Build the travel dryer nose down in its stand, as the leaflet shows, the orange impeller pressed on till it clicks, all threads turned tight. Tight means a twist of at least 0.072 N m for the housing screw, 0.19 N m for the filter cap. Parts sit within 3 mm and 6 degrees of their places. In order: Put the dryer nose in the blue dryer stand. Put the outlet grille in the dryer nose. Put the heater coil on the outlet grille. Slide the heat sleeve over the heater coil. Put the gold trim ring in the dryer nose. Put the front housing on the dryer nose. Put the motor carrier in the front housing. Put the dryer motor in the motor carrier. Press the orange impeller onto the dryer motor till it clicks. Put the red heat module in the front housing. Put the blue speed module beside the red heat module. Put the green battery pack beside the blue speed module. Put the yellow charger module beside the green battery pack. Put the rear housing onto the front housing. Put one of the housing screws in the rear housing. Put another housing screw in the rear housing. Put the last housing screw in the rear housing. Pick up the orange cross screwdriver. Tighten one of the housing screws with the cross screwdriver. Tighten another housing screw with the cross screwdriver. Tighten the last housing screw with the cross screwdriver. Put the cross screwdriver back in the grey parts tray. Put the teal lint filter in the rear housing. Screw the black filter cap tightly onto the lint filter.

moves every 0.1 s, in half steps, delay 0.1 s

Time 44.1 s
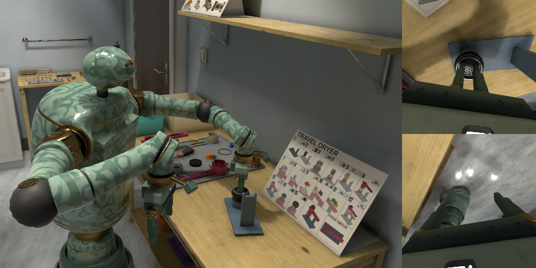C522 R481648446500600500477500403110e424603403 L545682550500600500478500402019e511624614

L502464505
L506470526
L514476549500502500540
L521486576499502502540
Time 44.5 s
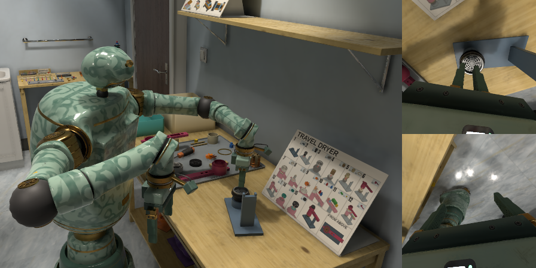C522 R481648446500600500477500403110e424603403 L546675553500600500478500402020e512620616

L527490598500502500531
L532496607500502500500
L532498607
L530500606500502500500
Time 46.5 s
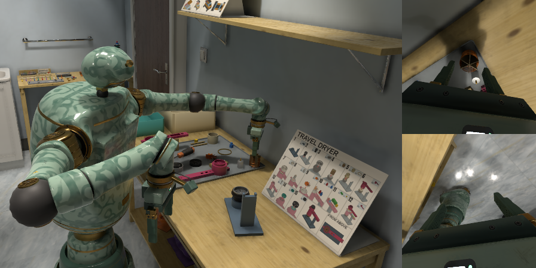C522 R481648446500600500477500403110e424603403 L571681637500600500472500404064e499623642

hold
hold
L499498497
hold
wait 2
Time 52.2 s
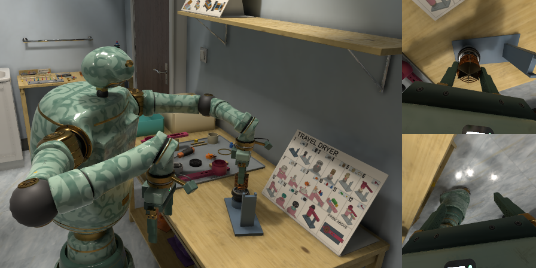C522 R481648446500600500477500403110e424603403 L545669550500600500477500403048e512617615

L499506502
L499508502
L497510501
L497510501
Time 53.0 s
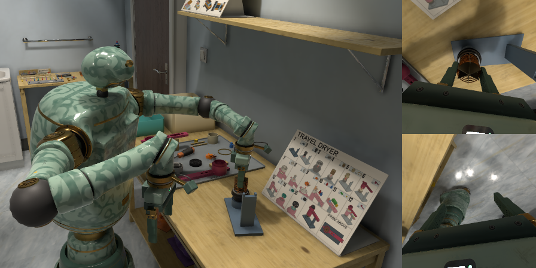C522 R481648446500600500477500403110e424603403 L545673550500600500477500403048e512620615

L497510501
L497508501
L500504500
hold
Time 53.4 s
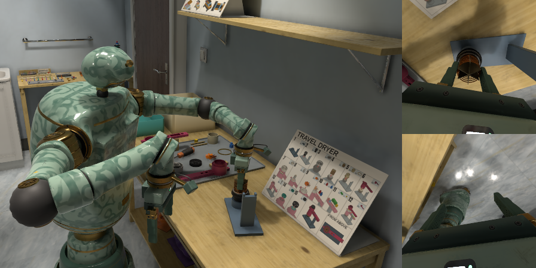C522 R481648446500600500477500403110e424603403 L545675550500600500477500403048e512621615

hold
L499500502
L499500502498500499510
L499500502500500500509
hold
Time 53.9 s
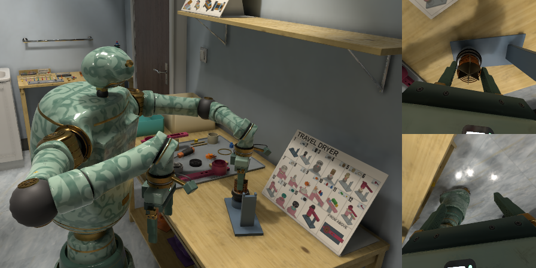C522 R481648446500600500477500403110e424603403 L545675550500600500477500403058e512621615

hold
L498494499
L498484499
L500472500
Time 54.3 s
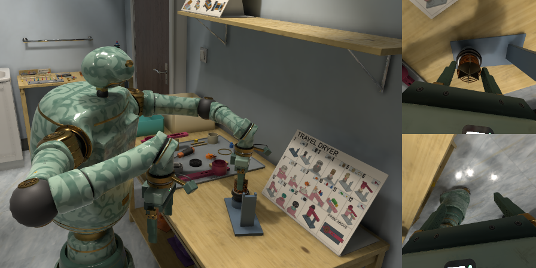C522 R481648446500600500477500403110e424603403 L545674550500600500477500403057e512620615

L500464500
L498464512
L494472536
L490484563498500499514
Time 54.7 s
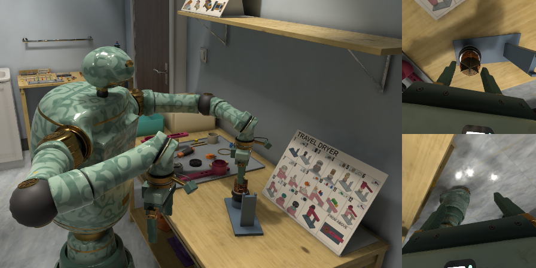C522 R481648446500600500477500403110e424603403 L544667553500600500477500403057e511616618

L487492592
L484498610
L483500616502502501500
L483502616
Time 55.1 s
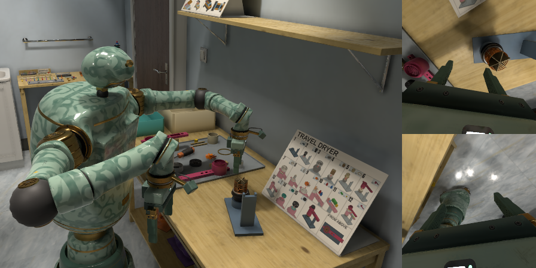C522 R481648447500600500477500403110e424603403 L542667571501600499477499403071e506616632

L484504615
L483506616
L483506616500502500500
L482506614
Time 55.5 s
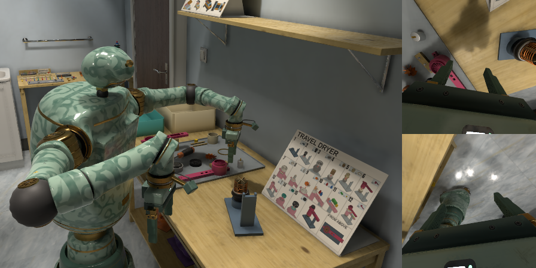C522 R481648446500600500477500403110e424603403 L539668595501600500476500403071e494616650

L484506615
L483508616
L484508615502502501500
L484510615
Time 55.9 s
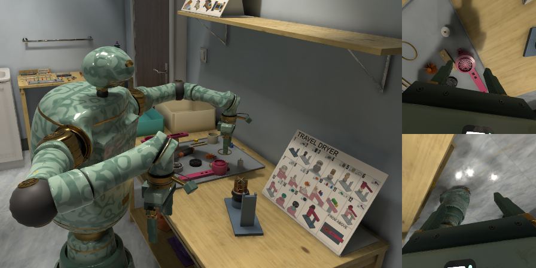C522 R481648447500600500477500403110e424603403 L535670622500600500475500403071e475615665

L484510615
L483510616
L484510615500502500500
L484510615
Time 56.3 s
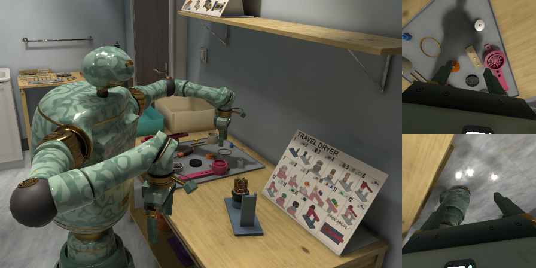C522 R481648447500600500477500403110e424603403 L532672643500600500474500403071e466613669

L484512615
L484514615
L484514615503502499500
L484516615
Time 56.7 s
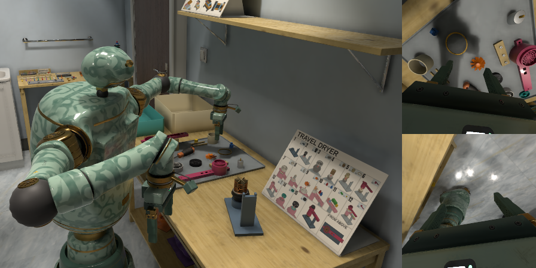C522 R481648447500600500477500403110e424603403 L529675670500600499473499404071e456611672

L484518615
L485520613501500498500
L484522610
L486526595
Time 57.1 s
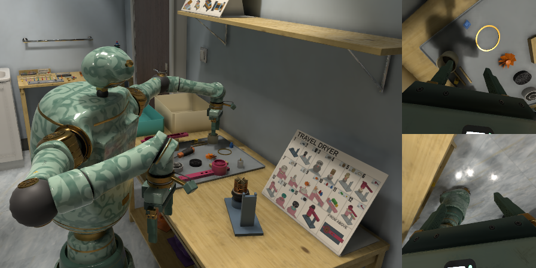C522 R481648447500600500477500403110e424603403 L526679691500600499473499404071e456611673

L490528570503502499500
L495524541
L500512516
hold
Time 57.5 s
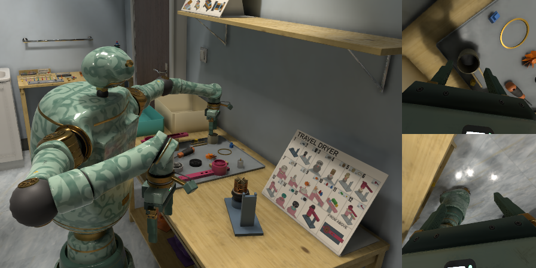C522 R481648447500600500477500403110e424603403 L524684704500600500472500404071e460614671

hold
hold
L500500500
L500508500
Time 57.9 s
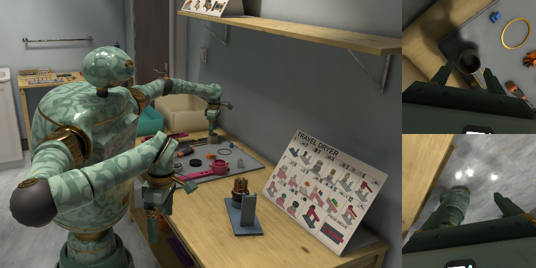C522 R481648447500600500477500403110e424603403 L524684704500600500472500404071e460614671

L498524499
L498536499
L500538500
L500528500
